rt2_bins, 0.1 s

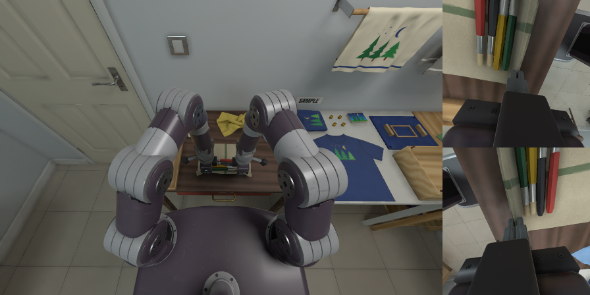R 374 -93 838, 1 0 -100, 100 -2 1, 6. L 379 65 838, 0 0 -100, -100 1 0, 2. Base. Head 0 57. Camera 13 0 1618, 54 0 -84, 0 -100 0

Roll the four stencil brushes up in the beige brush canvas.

0 129 128 130 128 128 128 244 129 128 129 128 128 128 244 128 128 128 128 128
